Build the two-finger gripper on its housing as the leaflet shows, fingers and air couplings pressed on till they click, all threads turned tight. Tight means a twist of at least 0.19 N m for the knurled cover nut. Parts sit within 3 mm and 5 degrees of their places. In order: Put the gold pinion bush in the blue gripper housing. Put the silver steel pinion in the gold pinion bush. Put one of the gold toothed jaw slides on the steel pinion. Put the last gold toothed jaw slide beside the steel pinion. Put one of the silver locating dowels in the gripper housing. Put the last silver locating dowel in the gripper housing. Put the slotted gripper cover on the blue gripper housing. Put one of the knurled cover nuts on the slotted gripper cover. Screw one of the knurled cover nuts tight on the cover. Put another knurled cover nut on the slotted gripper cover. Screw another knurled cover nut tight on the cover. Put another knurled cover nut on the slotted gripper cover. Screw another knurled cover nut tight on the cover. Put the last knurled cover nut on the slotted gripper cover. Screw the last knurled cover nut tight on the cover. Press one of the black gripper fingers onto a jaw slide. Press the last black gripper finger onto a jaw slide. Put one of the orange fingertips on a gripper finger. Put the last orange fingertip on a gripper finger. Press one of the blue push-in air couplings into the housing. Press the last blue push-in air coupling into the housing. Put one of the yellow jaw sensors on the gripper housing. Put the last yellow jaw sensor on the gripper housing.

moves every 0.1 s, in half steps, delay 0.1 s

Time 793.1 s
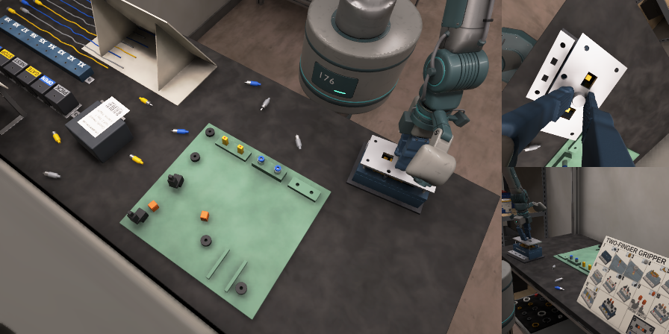C560 R585676353496598480480479404020e584541427

R499506502
R499506502
R501506502
R501506504
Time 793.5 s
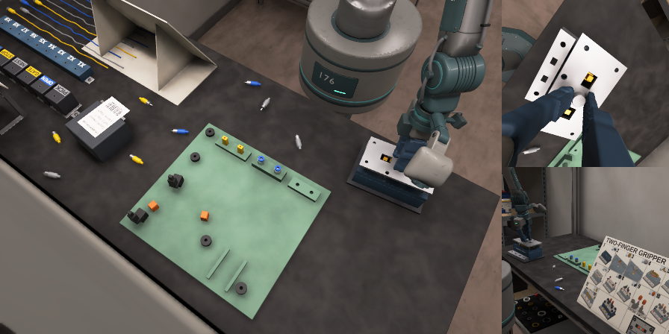C560 R585679353496598480480480404020e584542426

R499506504
R499508504
R499508502
R499506502
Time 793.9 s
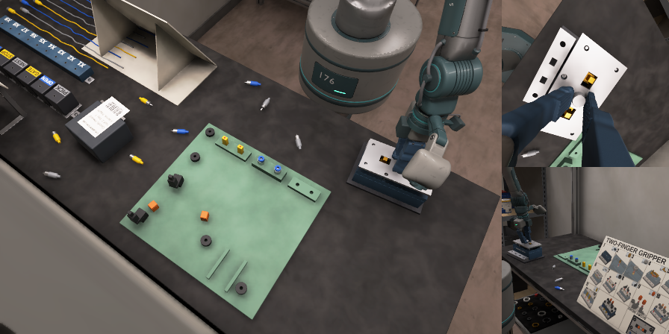C560 R585681353496598480480479404020e584543424

R499506502
R499506502
R499506502
R499506502
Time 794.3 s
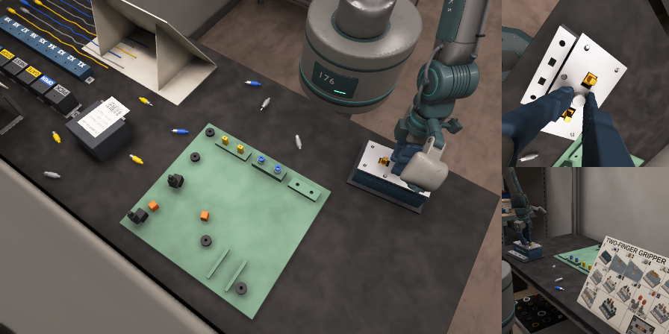C560 R585683353496598480480479404020e584544423

hold
hold
R499498504
hold
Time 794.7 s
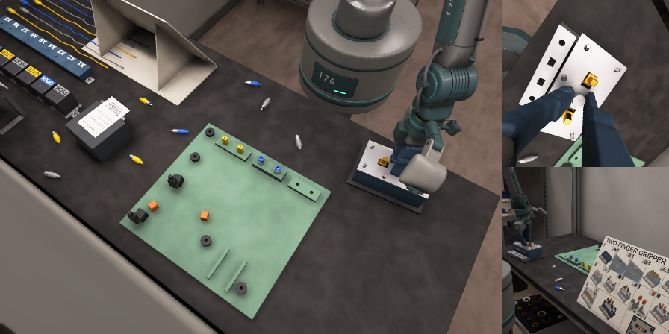C560 R585684353496598480480480404020e584544422

R499498504498500501510
R499498504498500501505
hold
hold
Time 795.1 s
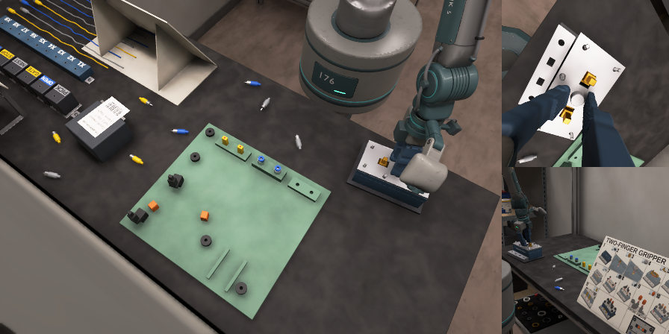C560 R585684352496598479480479404029e584544422

hold
R500500500
R499494498
R499476498
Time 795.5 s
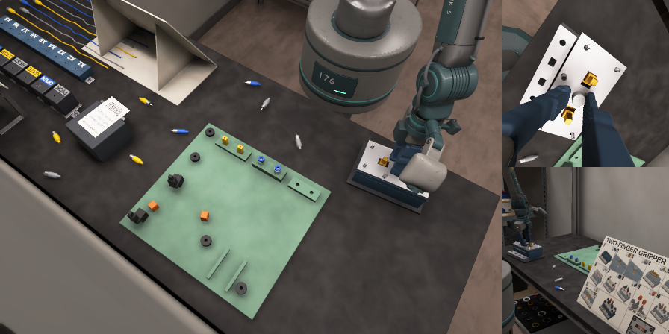C560 R585684353496598480480479404026e584544422

R495454497500494500505
R470446482498474501500
R441452460496452501500
R415476441494438501500
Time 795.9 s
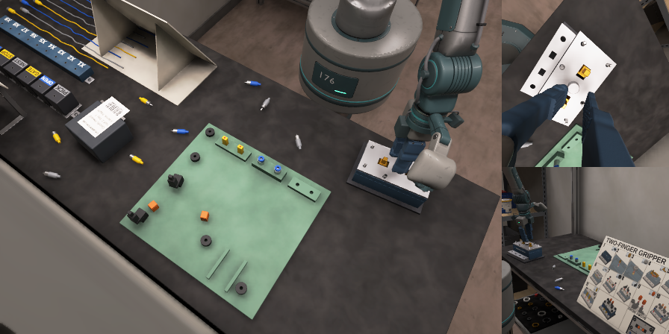C560 R581676350498598479492479403030e583542426

R405494433492432503500
R399508431490430504500
R399508431487430507500
R399508429484430507500
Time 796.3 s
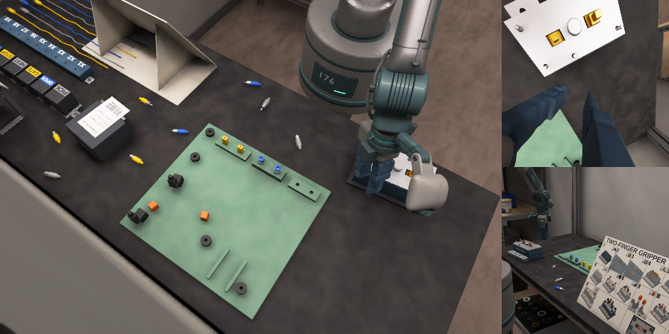C560 R562675336507597475537475411030e572546420

R402508431483430507500
R400510431482430509500
R400510430482432510500
R400510430480432509500
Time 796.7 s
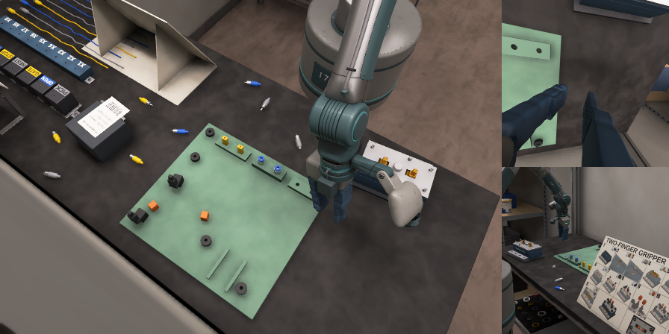C560 R541678321515594470576470442030e559555411

R400508430479434509500
R401508432476434511500
R401510431475434513500
R401512430473436514500
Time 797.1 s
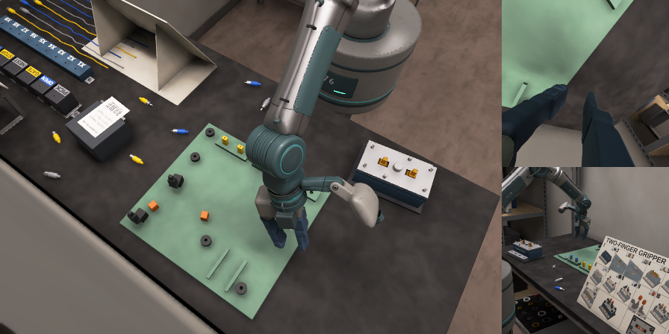C560 R521680307524591466595471488030e544570402

R404514431473438515500
R414522438472442513500
R426532447474448511500
R453540466481464508500
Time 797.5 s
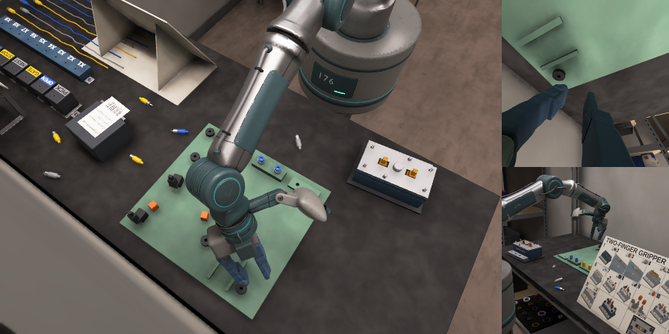C560 R501684293532587463592481535030e531593394

R477544483486478507500
R497528495
hold
hold
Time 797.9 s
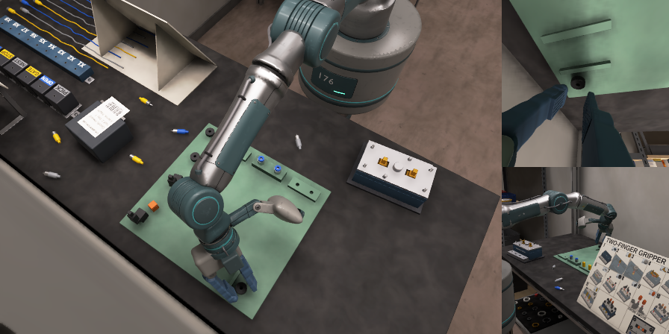C560 R496692290534586461586488549030e526612392

R501496503500500500500
R501498503
hold
hold
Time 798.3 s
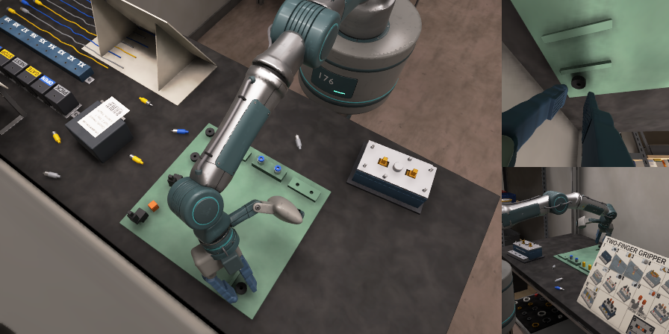C560 R496692289534586461586488549030e526612391

hold
R505496504
R507496505
hold
hold
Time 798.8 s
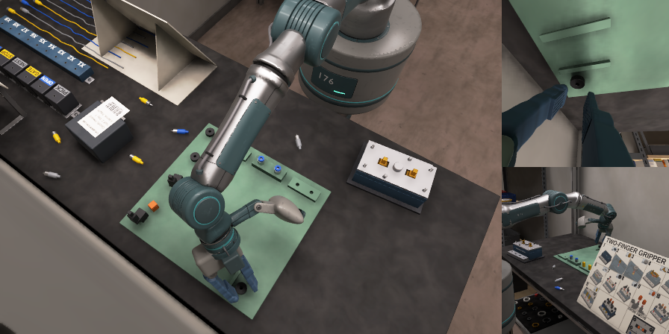C560 R497692290534586461586488549030e526611391

hold
R499506502
R496512500497500501500
R496522500
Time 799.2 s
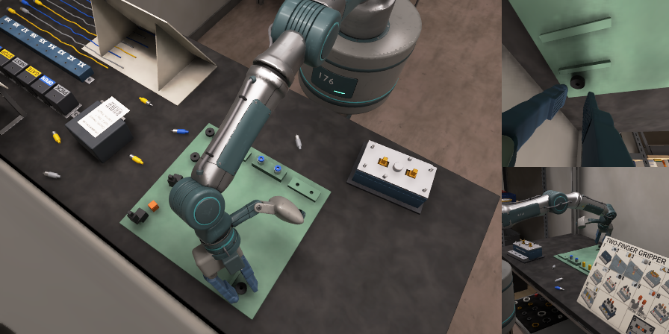C560 R496693289534586461586488549030e526612391

R499524502
R501522503
R499512502
R499502502
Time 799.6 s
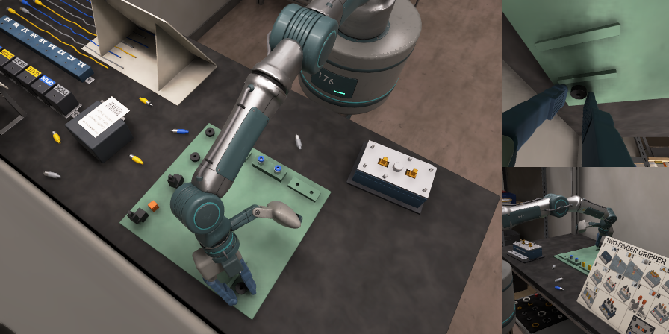C560 R496698289534585461586488549030e525616391

hold
hold
R503498503500500500469
hold
hold
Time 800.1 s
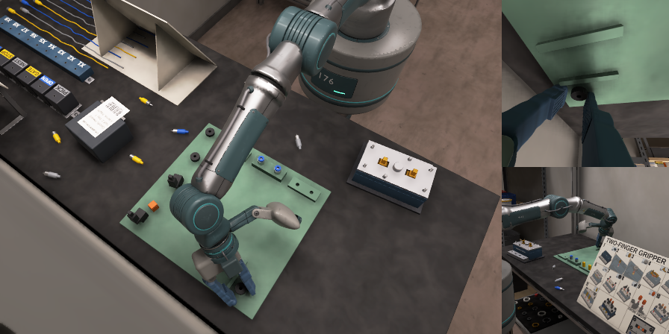C560 R495698289534585460586489549030e525617391

hold
hold
hold
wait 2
R502476505
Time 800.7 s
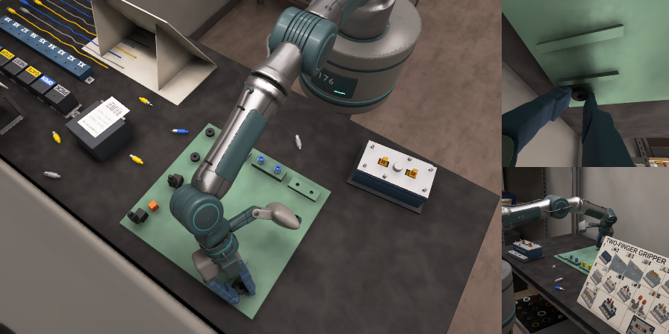C560 R495698289534585461586488549023e525617391

R508456507500496500500
R528440521500488504500
R558442539503476508500
R588448558505468509500
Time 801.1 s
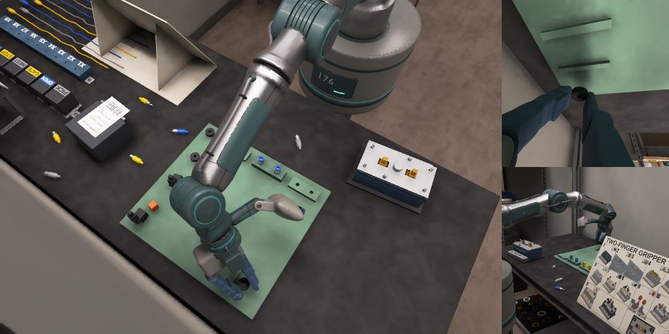C560 R499690291534586462584490554023e526610392

R609462569507464508500
R616474575506462509500
R618476576507460507500
R618478577506460505500
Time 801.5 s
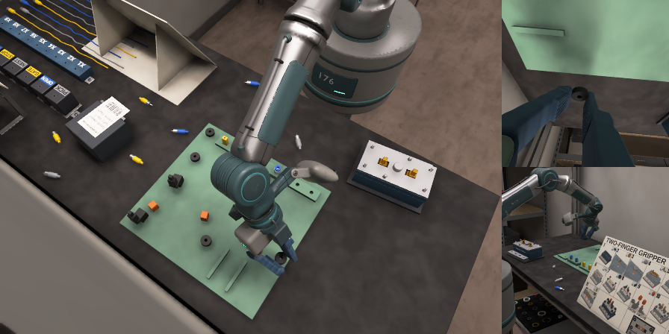C560 R520683304536589473569493572023e536585396

R619478576507460504500
R618478577505458503500
R618476576506458501500
R618476575504460499500
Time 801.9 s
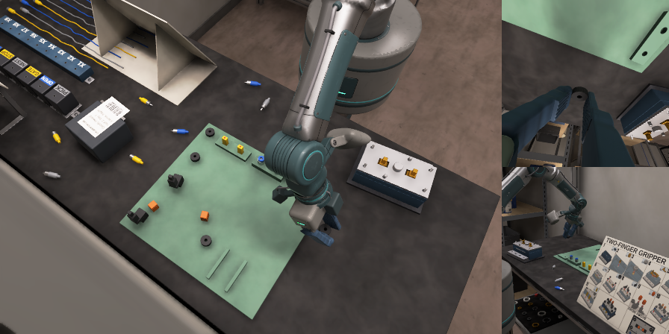C560 R544679319539591487546493588023e548569401

R617478576506460499500
R618478575505460497500
R617478577505460496500
R617476575504460494500
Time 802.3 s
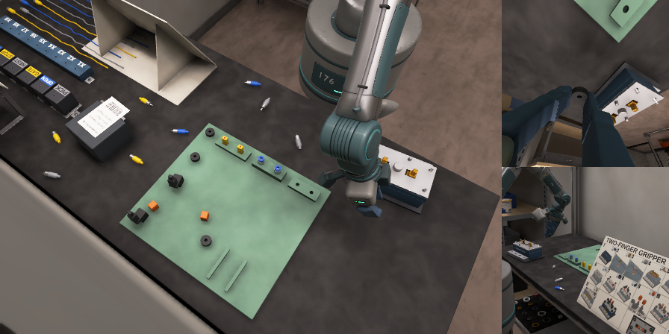C560 R568675334541591500520491597023e560559406

R617476577504460493500
R617478577504460491500
R615482576502460490500
R606494569501464490500
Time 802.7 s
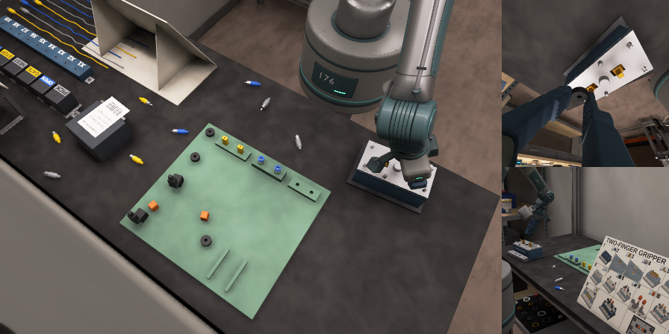C560 R591671349543589514492488599023e571552411

R591510560502468490500
R558530539502478492500
R527540517503488494500
R505530505
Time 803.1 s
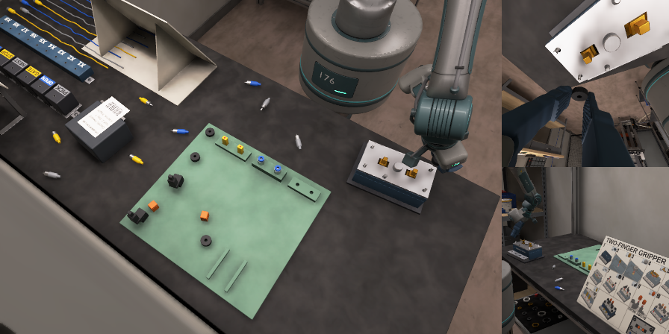C560 R607675359544587523473488596023e580551412

hold
hold
hold
hold
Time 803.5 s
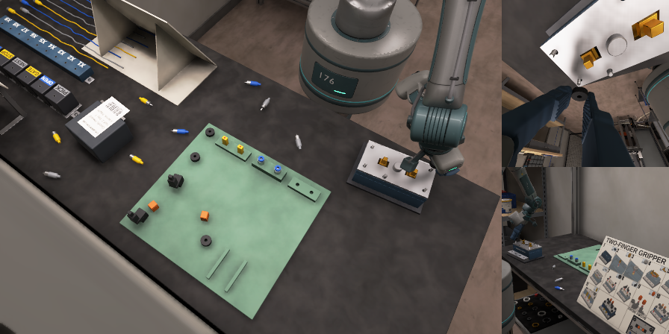C560 R607677359545586524472488595023e580553409

hold
R498498500
R496500499
hold
hold
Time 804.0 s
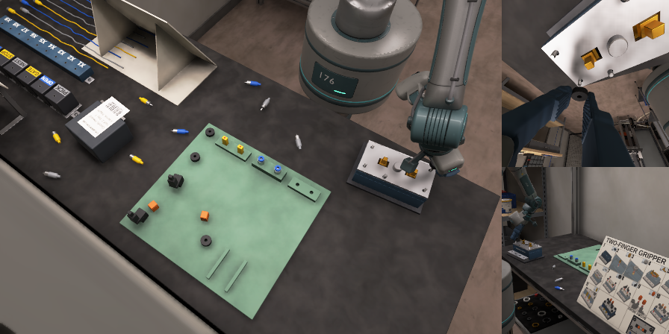C560 R607678358545586524472488595023e580554409

hold
hold
R502500502500500498500
R502502500502500498500
R502506500
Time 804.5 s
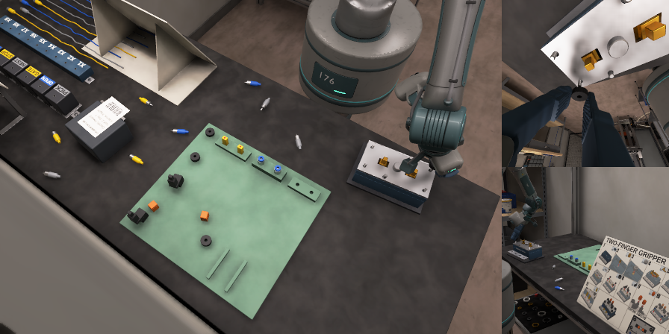C560 R607678358545586524472488595023e580554409

R500506500
R500508504
R500508504
R500508504
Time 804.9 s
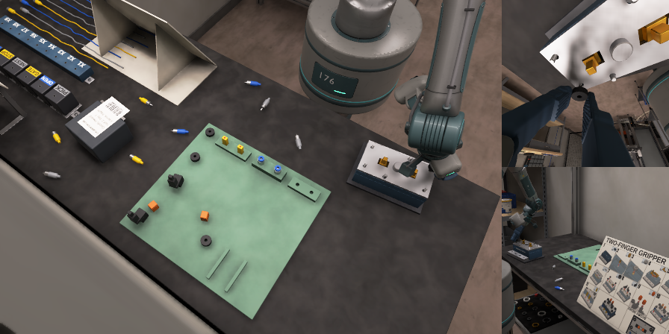C560 R607680358545586525472487595023e580555407

R500508502
hold
hold
hold
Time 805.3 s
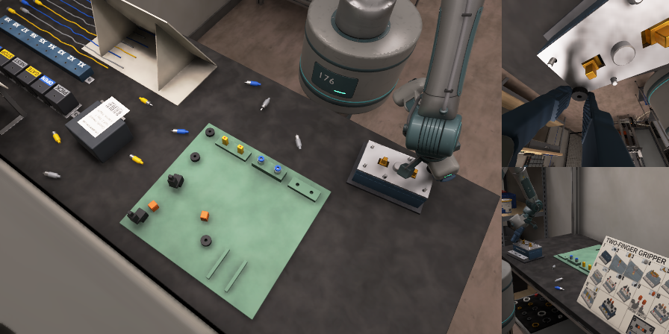C560 R607682358545586525472487595023e579556406

R502498500500520500500
R504498499500540500500
R506498496500550500500
R506498496500550500500
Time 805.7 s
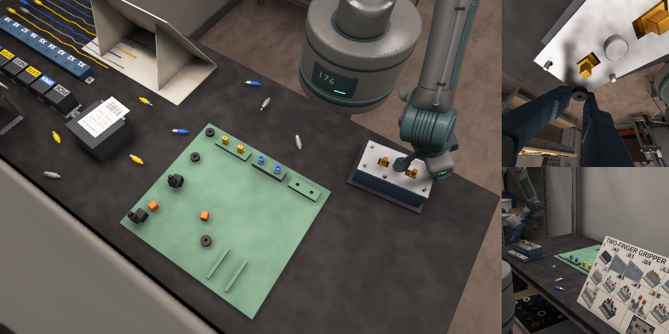C560 R608682357549586516489488599023e579555408

R504498496500550500500
R503498495502550500500
R503498495502550499500
R502498495502550499500
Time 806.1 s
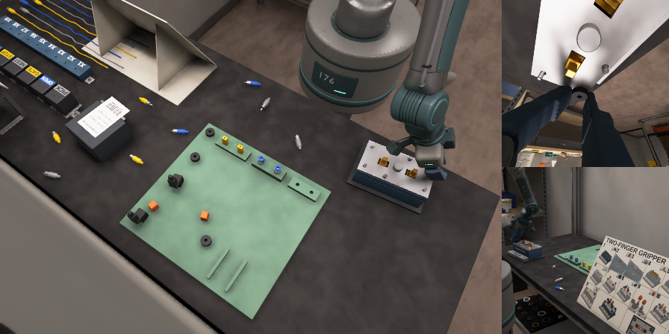C560 R609682356552585497525488596023e578550413

R502498495502550499500
R501498495502546499510
R500498497502530499506
hold
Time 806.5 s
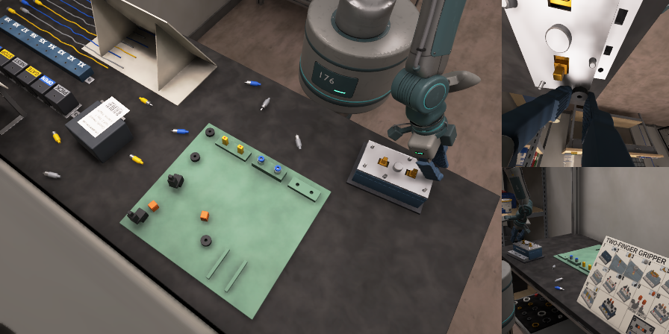C560 R610682355549585480555488582024e579547418

R499498501
R499498501503498503500
R497500506509498511500
R496500507517496523500
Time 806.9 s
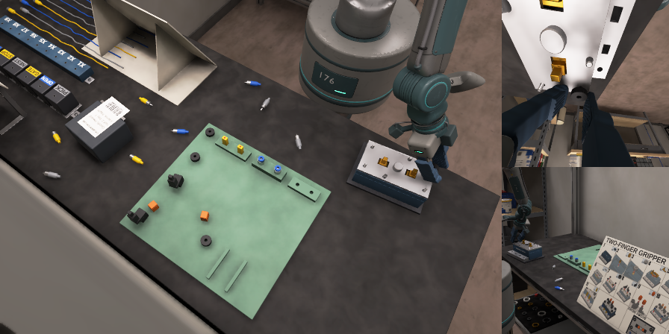C560 R610682355547586481557487581029e580546418

R494498508522496528500
R494498508523496530500
R494498511520496530500
R495498510520498531500
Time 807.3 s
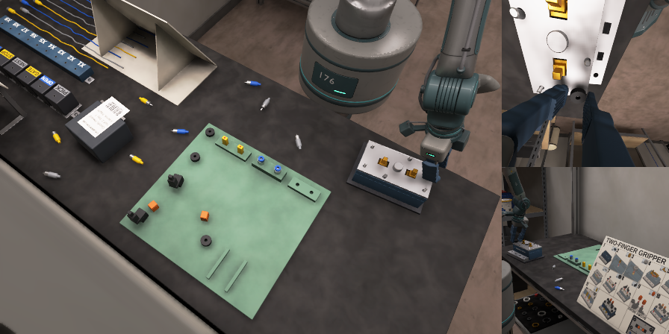C560 R609682356530595495558486580029e584546418

R495498510522498531500
R492498509521490530500
R488496510513452521500
R485492513503408510500
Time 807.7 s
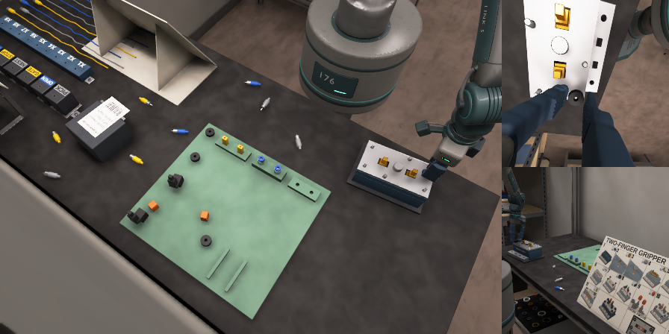C560 R608682357510599510556487582029e590549416

R482492512499384503500
R481494508500380500500
R482498499500382500500
R482500495500382502500
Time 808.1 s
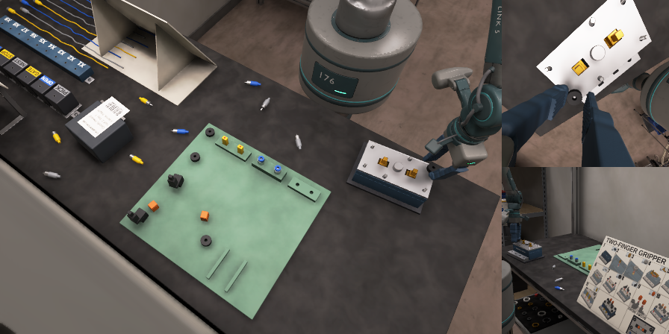C560 R604681358498599513480487597029e593549415

R486498492499380502500
R487496491499380502500
R489496488497382500500
R493498488498390501500
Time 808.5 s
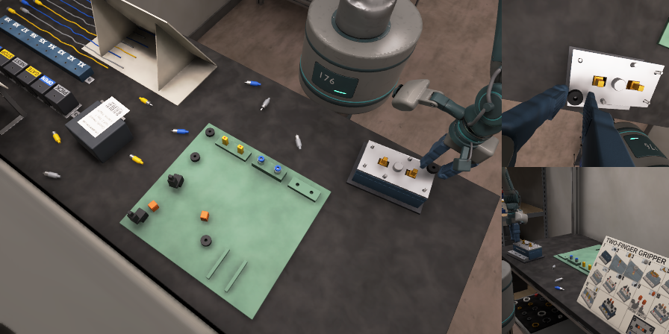C560 R601681356488599507414486549029e594549416

R496498491498428501500
R499498498
R498496502498496500500
hold
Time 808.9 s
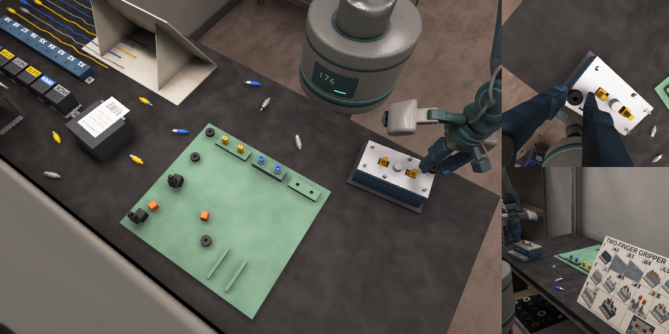C560 R601682354486599501401486509029e595548417

hold
R502504502500502500500
R504510501500502500470
R506510501
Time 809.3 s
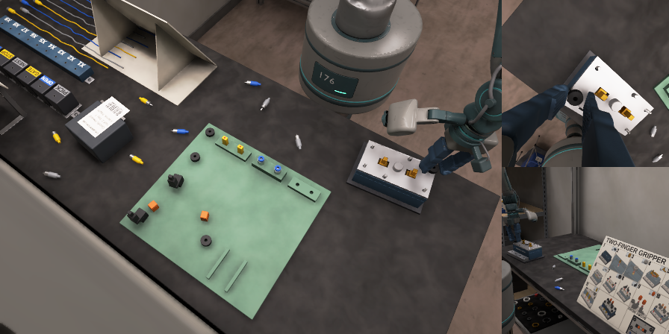C560 R601682354486599501401486509029e595548417

R504502501500500500500
hold
hold
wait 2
R501498508500546500500
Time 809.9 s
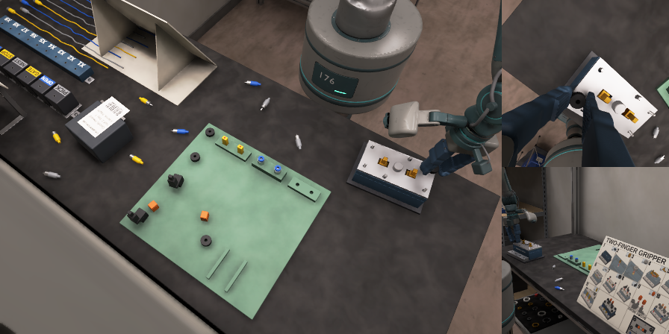C560 R602683354486599501401486509023e596549416

R504498514500592500500
R506498517500618500500
R510498515500618500500
R513498513502618499500
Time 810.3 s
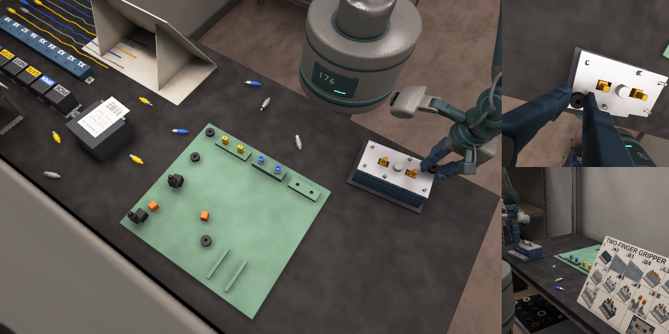C560 R602683356488599507419486557023e595550415

R512498510501616498500
R514498507501616498500
R515498504501618498500
R516498501500618500500
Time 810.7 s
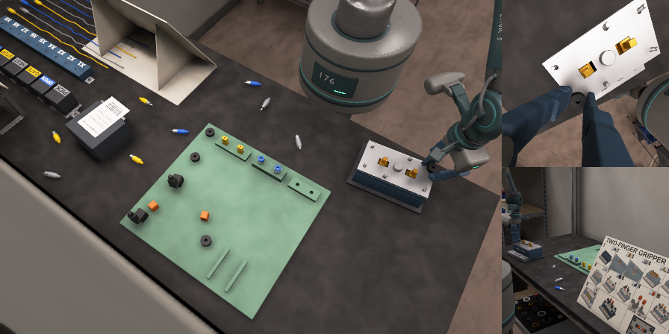C560 R604683357498599513488486598023e593551413

R516498498500618500500
R513498495499616498500
R512498492499616498500
R510498490499616499500
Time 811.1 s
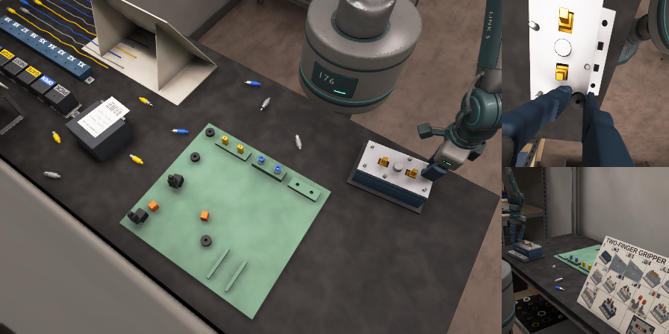C560 R607683356508599510566487574023e591550414

R508498488498618499500
R504498489498618499500
R502498488500618500500
R497498488500616500500
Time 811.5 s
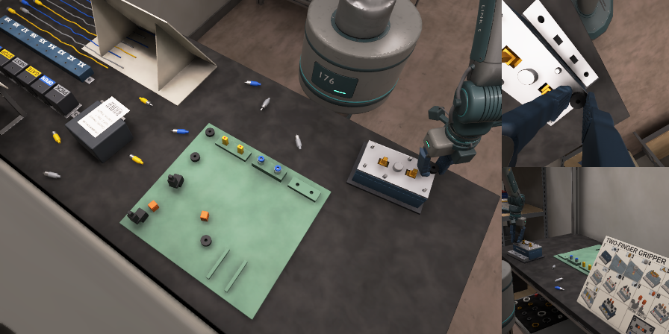C560 R608683354513599500599487501023e590548416

R495498489498616501500
R493498490498614501500
R491498492498612501500
R490498494497610500500
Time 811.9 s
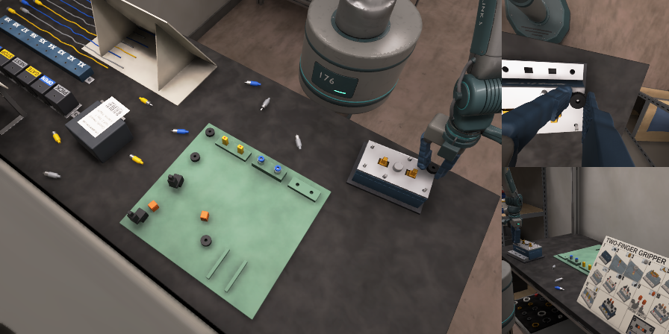C560 R607683351509599490568487428023e591547418

R488498498497608501500
R487498500500608500500
R488498503500608500500
R488498505500608500500
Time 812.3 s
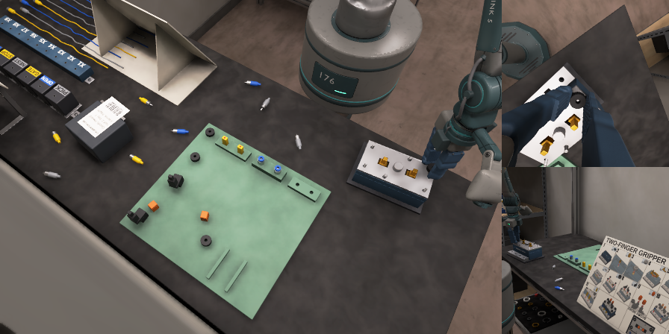C560 R605683350500599486497486401023e593547419

R488498508501612502500
R491498509499590503510
R495498507498548501506
R499498504500514500500
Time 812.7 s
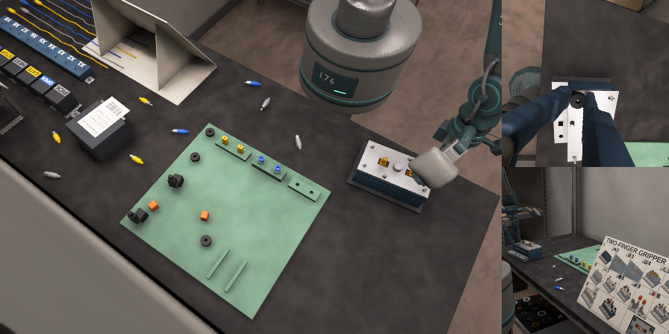C560 R603683351490599490431486429023e595548418

hold
R500498503
hold
R501496498500474500500
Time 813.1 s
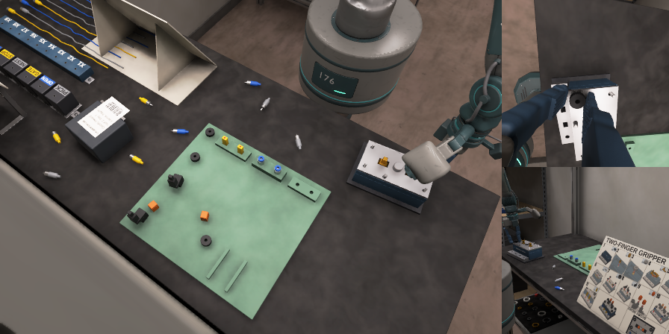C560 R602683351490599491427486434030e595548418

R505490494500430500500
R509486490500396500500
R512486493497386500500
R514490497497386499500
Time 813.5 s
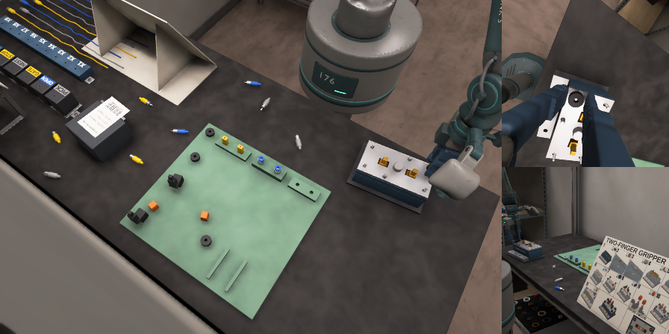C560 R604682350495599487469487406030e594547419

R516492504499388498500
R516496505500388498500
R515498508498388498500
R513498513498386499500
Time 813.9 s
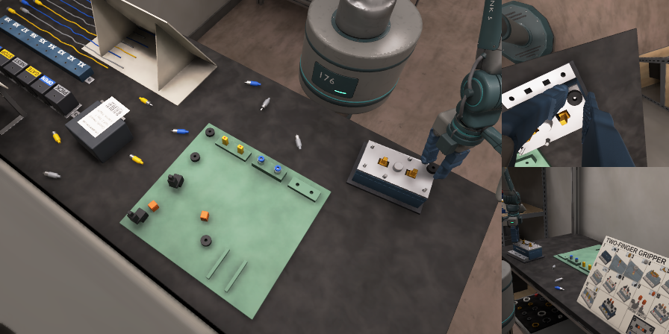C560 R607681350506599488545486412030e592546420

R512496516500384500500
R508498518501384498500
R504498519500384497500
R501498522501382497500
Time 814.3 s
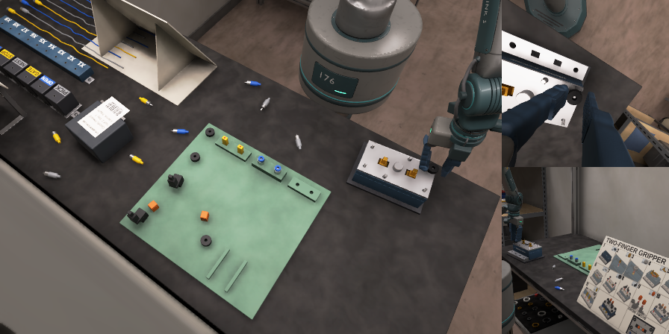C560 R609681353513599496595487473029e591547419

R499498521500382500500
R494498520500382500500
R490498519500382500500
R487498516502382501500
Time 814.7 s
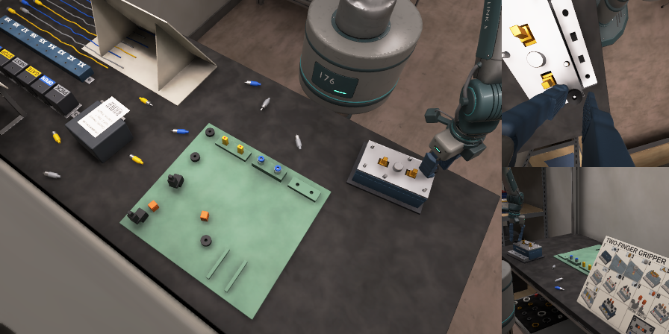C560 R609681356512599507584487553029e591548417

R485498514502384501500
R484498512500384500500
R484498508500384500500
R482498504500382500500
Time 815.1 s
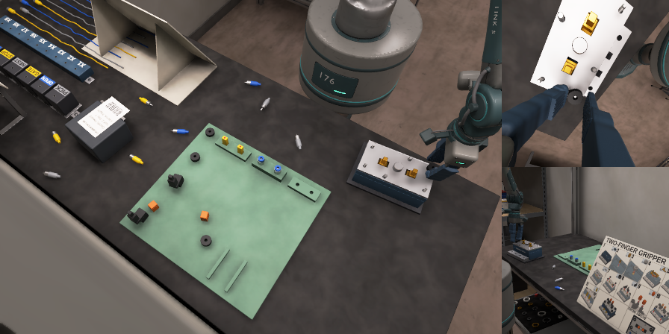C560 R606681358503599513517487598030e592549415

R482502498500382502500
R482504495500384502500
R486506492499384502500
R488506489499384502500
